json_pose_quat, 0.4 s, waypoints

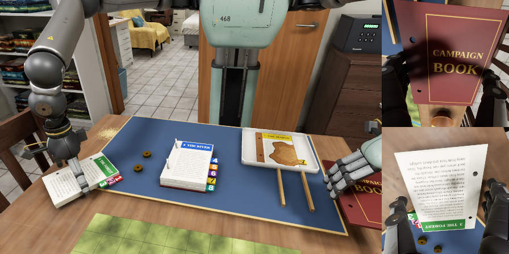R 598 -441 39, -1 -1 -100, -63 -78 2, 126, tips 0 -80 143, 23 78 145, 0 77 145, -23 77 145. L 615 292 120, 0 -4 -100, 4 100 -4, 126, tips 0 79 144, 23 -72 146, 0 -71 146, -23 -72 146. Base. Camera 1013 -24 506, -83 -15 -54, -17 99 -1
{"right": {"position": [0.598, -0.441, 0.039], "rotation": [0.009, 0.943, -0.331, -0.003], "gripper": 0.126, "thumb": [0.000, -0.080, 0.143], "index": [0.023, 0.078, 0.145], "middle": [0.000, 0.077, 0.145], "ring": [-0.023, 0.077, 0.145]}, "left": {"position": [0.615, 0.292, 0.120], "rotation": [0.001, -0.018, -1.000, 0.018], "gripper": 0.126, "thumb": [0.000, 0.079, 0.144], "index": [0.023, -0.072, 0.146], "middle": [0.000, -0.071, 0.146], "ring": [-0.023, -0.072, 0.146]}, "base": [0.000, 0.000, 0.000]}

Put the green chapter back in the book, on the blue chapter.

{"right": {"position": [0.599, -0.441, 0.028], "rotation": [0.009, 0.943, -0.331, -0.002], "gripper": 0.113, "thumb": [0.000, -0.073, 0.145], "index": [0.023, 0.070, 0.147], "middle": [0.000, 0.070, 0.147], "ring": [-0.023, 0.070, 0.147]}, "left": {"gripper": 0.117, "thumb": [0.000, 0.058, 0.150], "index": [0.023, -0.063, 0.149], "middle": [0.000, -0.060, 0.149], "ring": [-0.023, -0.062, 0.149]}}
